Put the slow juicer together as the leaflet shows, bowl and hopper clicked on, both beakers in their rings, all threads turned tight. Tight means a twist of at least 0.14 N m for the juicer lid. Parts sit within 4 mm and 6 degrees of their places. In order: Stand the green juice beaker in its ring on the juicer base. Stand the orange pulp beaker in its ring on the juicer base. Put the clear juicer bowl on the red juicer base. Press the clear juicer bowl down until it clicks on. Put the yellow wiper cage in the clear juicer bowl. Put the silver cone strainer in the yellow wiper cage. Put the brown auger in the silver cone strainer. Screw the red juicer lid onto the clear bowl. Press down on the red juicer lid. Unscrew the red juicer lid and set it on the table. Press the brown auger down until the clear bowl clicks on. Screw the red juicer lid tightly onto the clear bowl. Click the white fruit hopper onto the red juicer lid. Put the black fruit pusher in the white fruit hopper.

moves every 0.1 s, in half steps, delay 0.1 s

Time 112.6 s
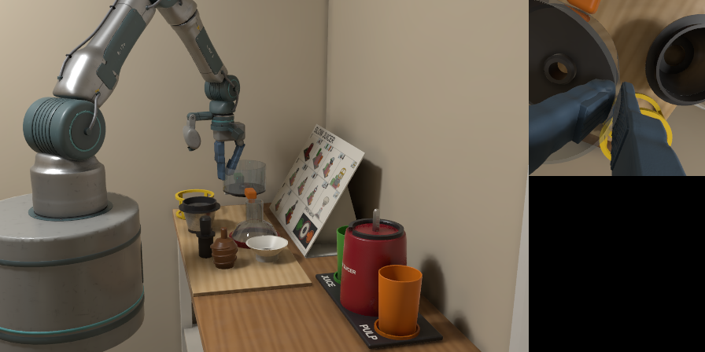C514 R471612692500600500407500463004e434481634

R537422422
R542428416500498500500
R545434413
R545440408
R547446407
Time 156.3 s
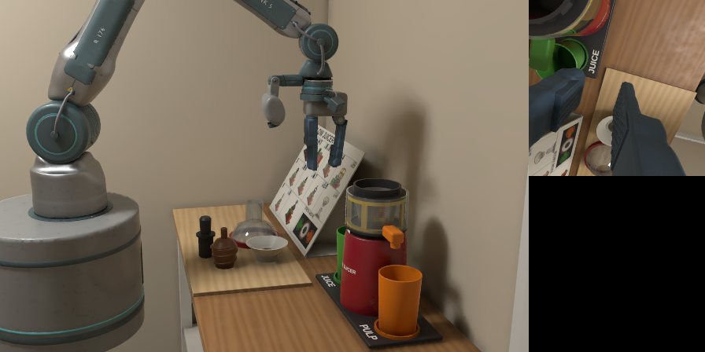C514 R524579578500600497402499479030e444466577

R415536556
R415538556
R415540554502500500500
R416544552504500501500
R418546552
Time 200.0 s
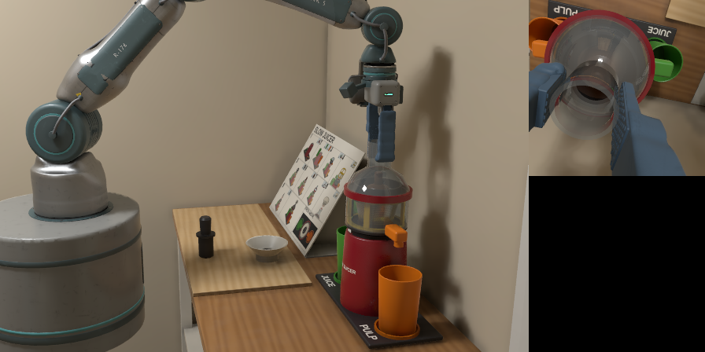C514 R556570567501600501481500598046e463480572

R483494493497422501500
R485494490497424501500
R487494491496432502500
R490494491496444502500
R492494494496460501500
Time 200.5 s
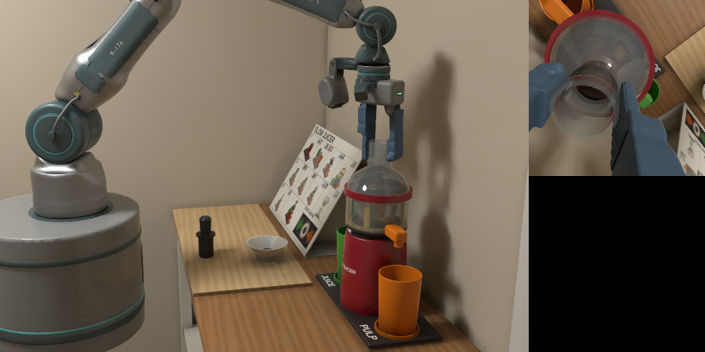C514 R553570565501600502424499565046e461478571

R494496495496474501500
hold
hold
R497496499496500500500
hold
R496492500498500501500
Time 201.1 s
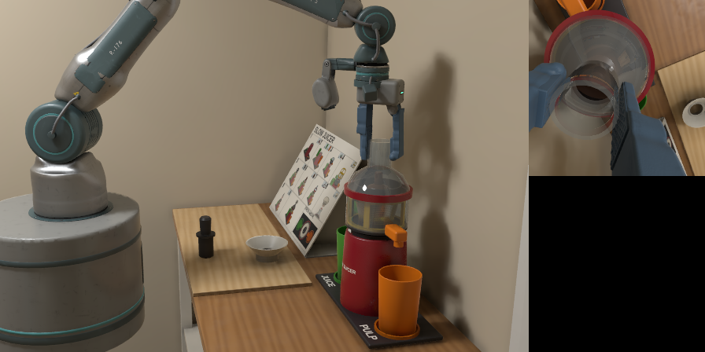C514 R552570564500600501412500548046e461478571

hold
hold
R496494502
R496498502499500498510
hold
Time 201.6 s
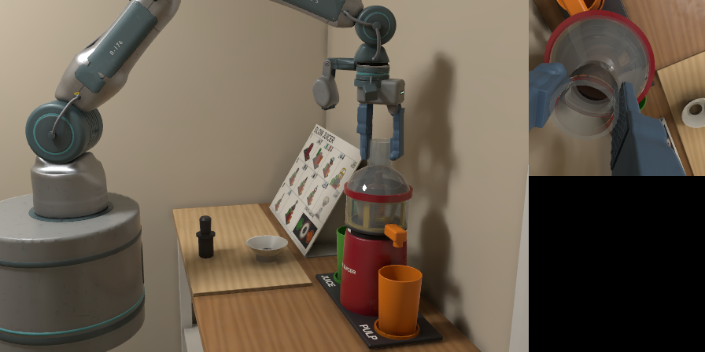C514 R552570564500600501412499548046e461478571

hold
hold
hold
R498496501500504500500
R496492502498512501500
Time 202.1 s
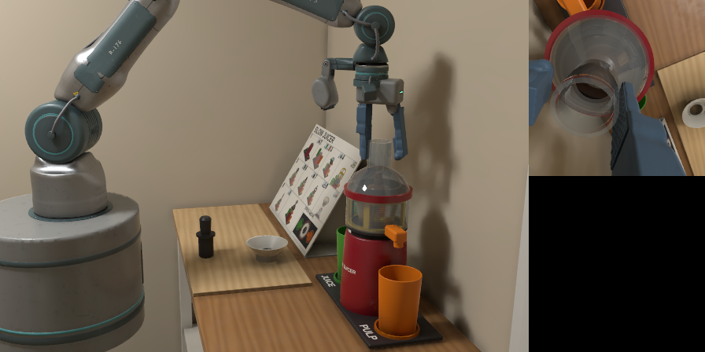C514 R552570564500600501412500548056e461478571

R499492507497534499500
R504492511499562498500
R509496513499584498500
R514498512500594500500
R515498509500596500500
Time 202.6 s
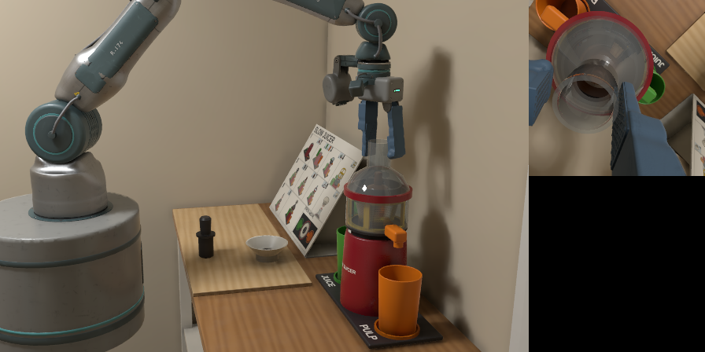C514 R554569566500600500445500584056e461478572

R517498507501596498500
R514498502501586498500
R510496499500572500500
R506496498500550500500
R502498498500530498500
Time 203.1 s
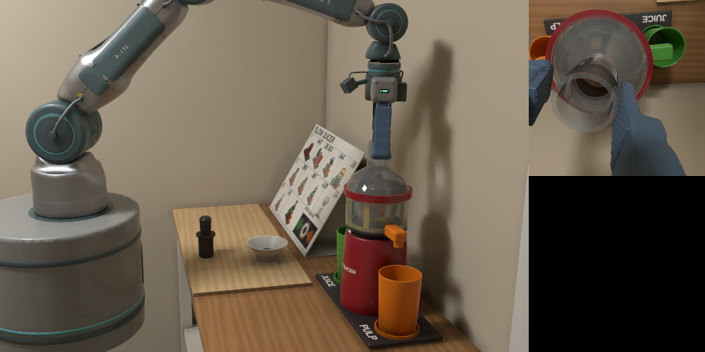C514 R559569567500600500518500598056e465482572

R498498498500514498500
hold
hold
R498496501500500500487
hold
hold
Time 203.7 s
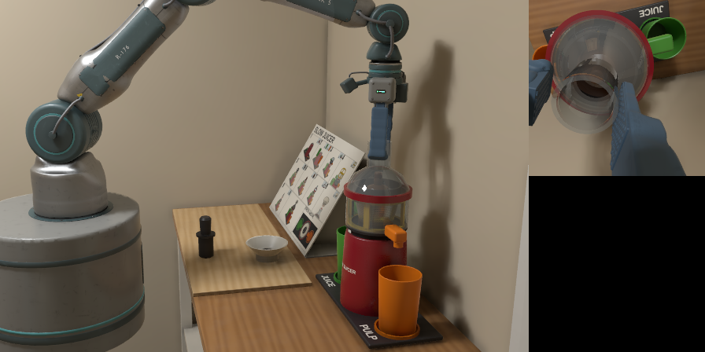C514 R559569567500600500527500596056e466482572

hold
hold
R494498502500494500500
R490498503500486500500
R487498504500472500500
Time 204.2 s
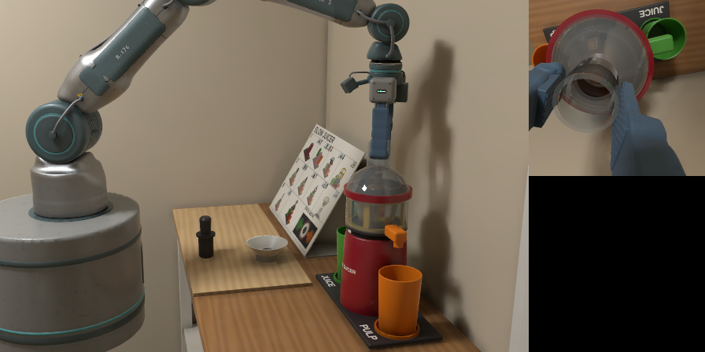C514 R559569567500600500525500597046e466482572

R486496503500460500500
R482496501500444500500
R480496500500430500500
R480496498500422500500
R481496495500422502500
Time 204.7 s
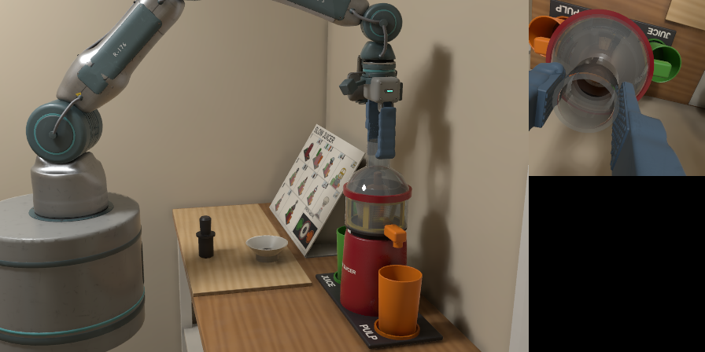C514 R556568567501600500476500597046e463480572

R482496492499422502500
R482496491499422502500
R483496489499422502500
R485496487499422501500
R489496486498422501500
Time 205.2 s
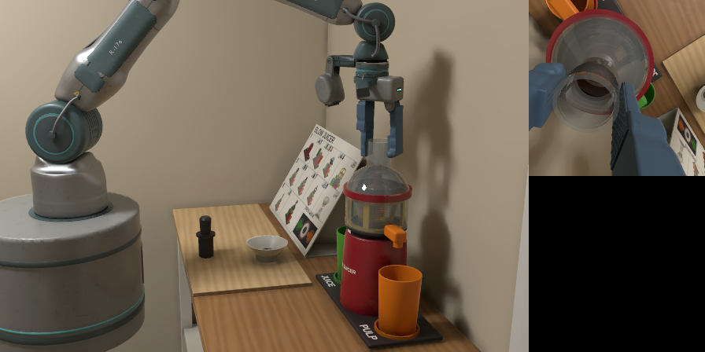C514 R552568565501600501418500557046e460477571

R491496485498422501500
R493496483498420501500
R495496483499420502500
R498496484498422502500
R501496484498422500500
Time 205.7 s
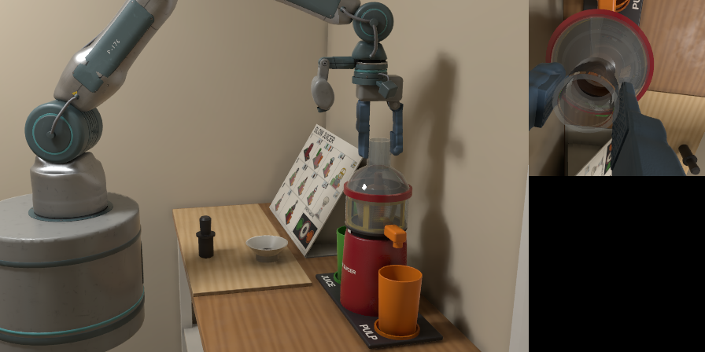C514 R551568561500600501401500488046e459477570

R503498484498422500500
R506496487498422499500
R505496489500434500500
R505496493500450500500
R504498496499466499500
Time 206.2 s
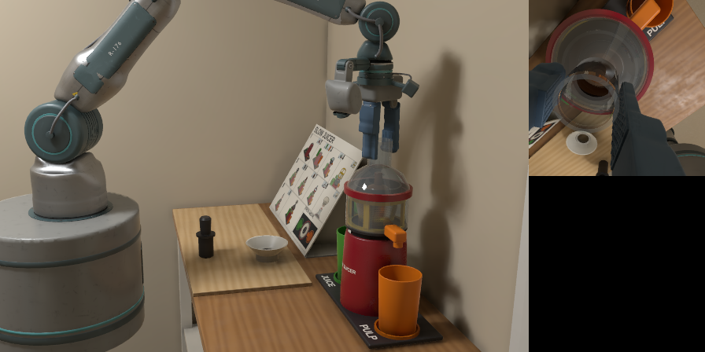C514 R553568557499600501429500430046e461478568

R501498499499480499500
R500494500499490498500
R497490500
R497486500
R497484500
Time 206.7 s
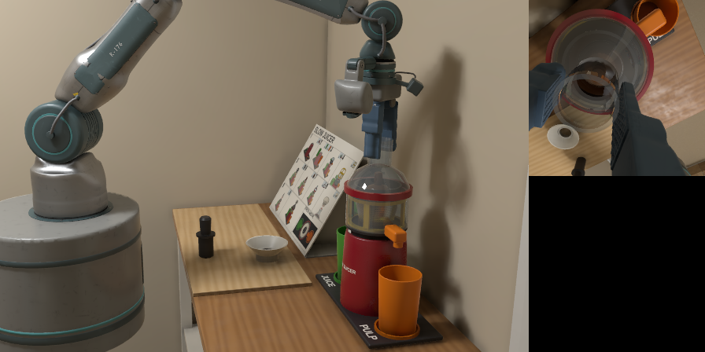C514 R553567557499600500440500420046e462479568

R496488501
R497492502
R497494502
hold
hold
R496482501
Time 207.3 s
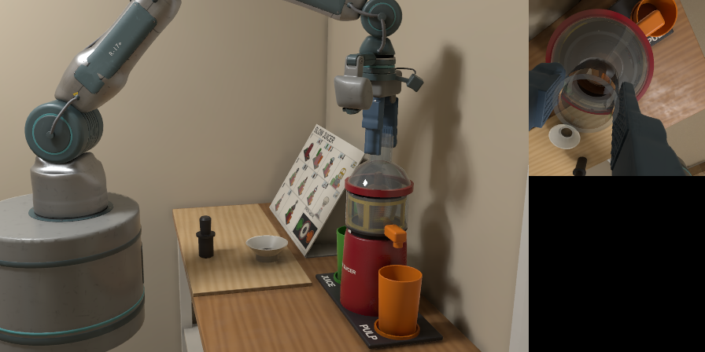C514 R554566557500600500439500421046e461478568

R496464501
R496448501
R496440501
R482430496500502500500
R462424494
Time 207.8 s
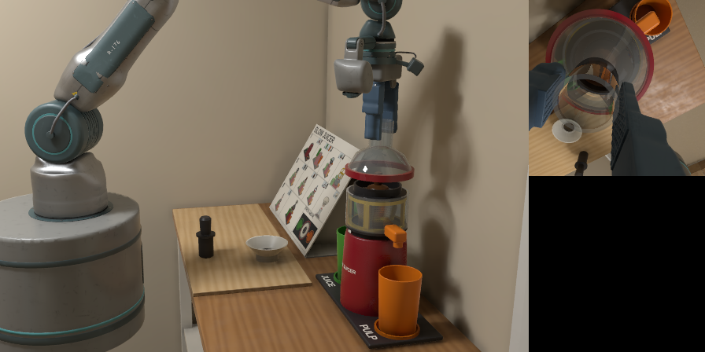C514 R553557557500600500439500421046e460477568

R435428488500504500500
R411442484500504500500
R397472480500506500500
R395506479500506500500
R407542482501506502500
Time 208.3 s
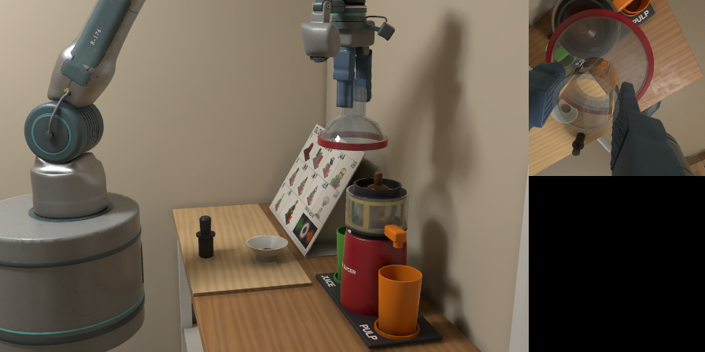C514 R536542553501600500436501423046e442466568

R420568487501506502500
R434588488500506503500
R447596491499506501500
R458600492500506500500
R465602495500506500500
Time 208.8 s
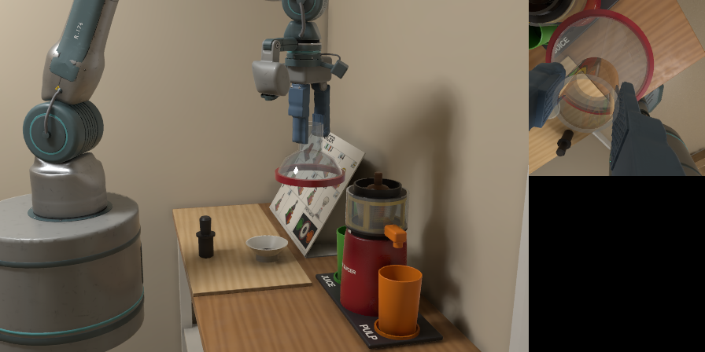C514 R517561549500600501432500427046e431461568

R469604496500506500500
R475606497499506499500
R480606497499506499500
R484606499500506500500
R487608499500506500500
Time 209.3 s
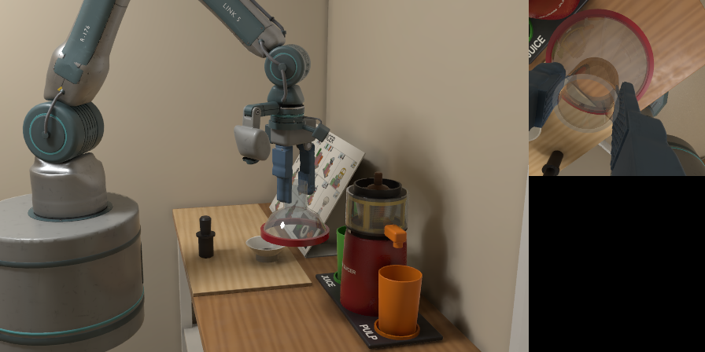C514 R510590548500600500428500431046e439465565

R490608499501506499500
R490604499501506499500
R492596500
R493578502498502499500
R496556502498502499500
